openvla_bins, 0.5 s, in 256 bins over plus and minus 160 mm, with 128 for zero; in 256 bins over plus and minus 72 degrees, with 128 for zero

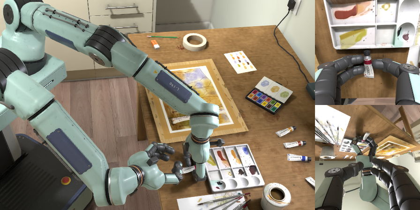R 42 165 1085, 55 -10 83, -66 -66 36, 19, tips 0 -22 176, 15 20 178, -15 20 178. L 127 227 1283, -4 69 72, 20 71 -67, 17, tips 0 22 158, 15 -18 160, -15 -18 160. Camera 1077, 4 -69 -72

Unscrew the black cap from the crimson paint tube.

132 127 135 129 127 130 33 128 128 128 128 128 128 128 128 128 133 110 106 125 135 132 4 128 128 128 128 128 128 128 128 128
